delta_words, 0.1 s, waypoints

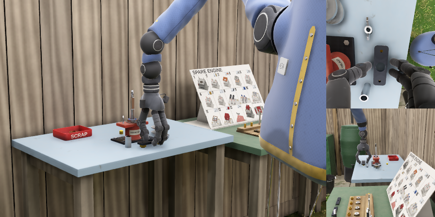R -39 492 1952, 1 100 -2, 64 -2 -77, 46, tips 0 -35 176, 15 34 178, -15 34 178. Base. Camera 1322, 0 19 98, 100 -1 0

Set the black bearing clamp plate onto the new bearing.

R away 1 tipaway 0 close 4t500503500i500495499m500496500 B500500500
